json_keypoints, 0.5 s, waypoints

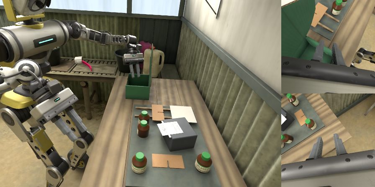R 471 -275 213, 67 -3 -75, -4 -100 0, 30. L 426 266 154, 42 -52 -74, -78 -63 0, 22. Base. Camera 760 -563 581, -29 80 -52, 93 37 5
{"right": {"points": [391.1, -271.7, 302.7, 472.0, -249.9, 213.2, 470.1, -299.9, 213.3]}, "left": {"points": [375.4, 329.3, 242.7, 409.6, 253.3, 153.8, 442.3, 279.6, 153.8]}, "base": [0.0, 0.0, 0.000]}

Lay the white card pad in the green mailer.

{"right": {"points": [389.9, -271.8, 302.4, 471.5, -250.0, 213.5, 469.2, -299.9, 213.2]}, "left": {"points": [374.9, 329.0, 242.7, 408.7, 253.3, 153.5, 441.5, 279.4, 153.6]}, "base": [15.8, 1.9, 0.275]}
